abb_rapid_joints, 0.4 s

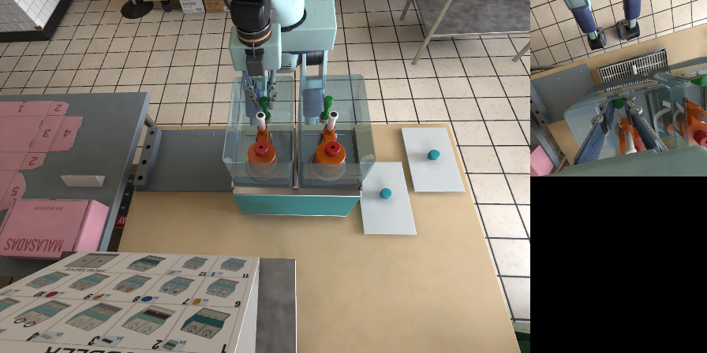R joints -26 8 -35 122 7 51 -13, 396 -40 283, 0 2 -100, 0 100 2, 20. Torso joints 349. Base. Camera 828 21 780, -41 -9 -91, -5 100 -7
MoveAbsJ [-26.1,8.1,-35.4,122.5,7.1,51.5,-13.3], vmax, fine, tool0;
g_MoveTo 20.0;
Set_torso [349.0];
Set_base [0.0,0.0,0.0];

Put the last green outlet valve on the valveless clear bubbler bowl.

MoveAbsJ [-25.9,8.6,-35.2,122.8,7.6,50.6,-13.8], vmax, fine, tool0;
g_MoveTo 31.2;
Set_base [0.1,0.0,0.0];
